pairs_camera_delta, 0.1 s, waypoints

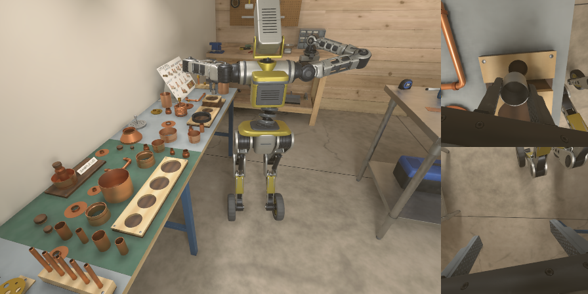R 557 -470 1443, 2 82 57, -100 1 1, 110. L -52 -443 1744, 1 82 57, 84 29 -45, 39. Base. Camera 720, -2 -82 -57

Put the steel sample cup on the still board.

R: position x=+0 y=+0 z=-1 | L: position x=+3 y=+5 z=+6 rotation rx=+0.2 ry=+2.1 rz=+1.4 grip=-7 | base forward=-1 left=+0 turn_left=+0.0
